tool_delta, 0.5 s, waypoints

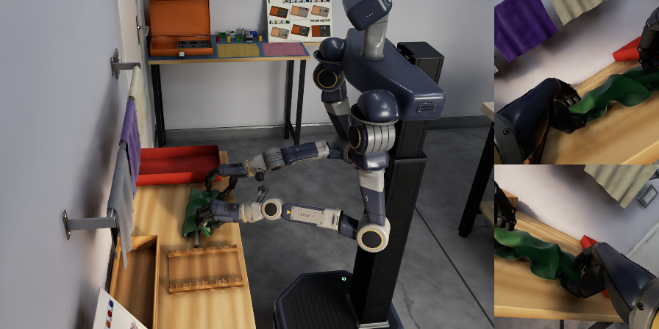R -97 1032 1424, -49 87 -10, -87 -47 13, 33, tips 16 24 124, 21 72 126, 4 71 126, -13 73 122, -27 75 109. L -115 1030 1252, -58 80 17, 81 59 -2, 34, tips 15 -23 124, 21 -72 125, 4 -72 125, -12 -72 122, -28 -74 109. Base. Camera 1057, 1 54 84, 100 -1 0

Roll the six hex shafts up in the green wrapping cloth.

R496485497513499503504t499496501i500499500m500500500l500500500 L503514496482499498502t500502500i500499501m500501500l500500500
